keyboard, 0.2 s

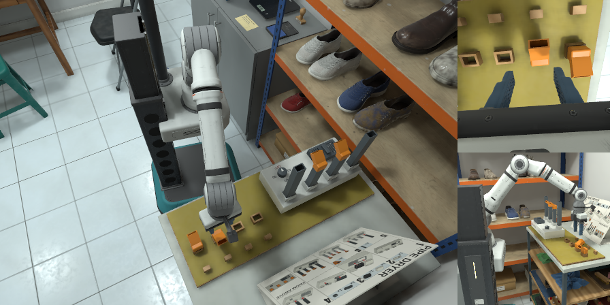R -5 909 314, 1 100 0, -89 1 -45, 54. Base. Camera 1044, 2 84 53, 100 -2 0

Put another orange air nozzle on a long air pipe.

> a7 f16 s4
